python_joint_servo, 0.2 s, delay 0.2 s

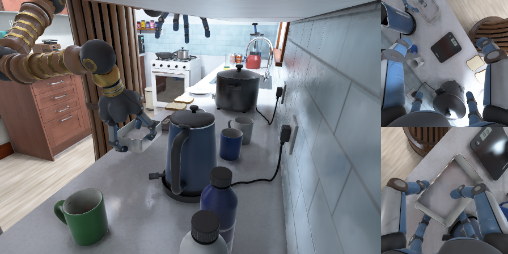R joints 28 59 -72 80 78 -99 4, 691 -52 101, -27 27 -93, 72 70 0, 105, tips 0 -63 179, 33 0 171, 3 62 179, -61 0 178. L joints -62 100 67 147 -101 -100 -33, 442 245 402, 23 -13 -97, -60 -80 -4, 195, tips 0 110 179, 110 0 179, 0 -110 179, -110 0 179. Torso joints 472. Camera 1360 -172 434, -81 41 -43, 45 90 1
right.servo_j([0.487, 1.023, -1.255, 1.402, 1.357, -1.734, 0.063])
right.gripper.move(0.105)
right.move_thumb(0.000, -0.063, 0.179)
right.move_index(0.033, 0.000, 0.171)
right.move_middle(0.003, 0.062, 0.179)
right.move_ring(-0.061, 0.000, 0.178)
left.servo_j([-1.082, 1.752, 1.171, 2.570, -1.760, -1.746, -0.581])
left.gripper.move(0.195)
left.move_thumb(0.000, 0.110, 0.179)
left.move_index(0.110, 0.000, 0.179)
left.move_middle(0.000, -0.110, 0.179)
left.move_ring(-0.110, 0.000, 0.179)
torso.move(0.472)

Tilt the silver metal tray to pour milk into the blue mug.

right.servo_j([0.448, 1.021, -1.225, 1.418, 1.346, -1.718, 0.190])
right.gripper.move(0.091)
right.move_thumb(0.000, -0.039, 0.172)
right.move_index(0.032, 0.000, 0.171)
right.move_middle(-0.008, 0.028, 0.168)
right.move_ring(-0.032, -0.002, 0.170)
left.servo_j([-1.082, 1.752, 1.172, 2.571, -1.760, -1.746, -0.582])
